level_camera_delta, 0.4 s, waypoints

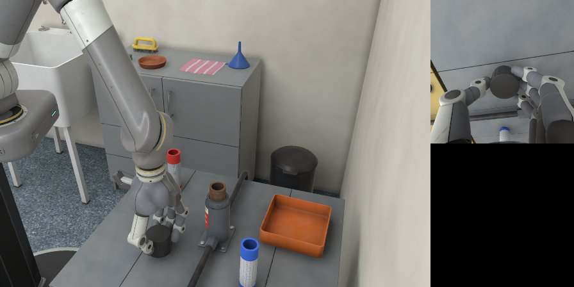R -133 651 656, 0 100 0, 51 1 86, 52, tips 0 -34 175, 30 26 176, 0 41 179, -30 25 176. Camera 696, 0 52 85, 100 0 0

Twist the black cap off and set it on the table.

R500506500500500500485t500517495i500496499m500479496r500498500
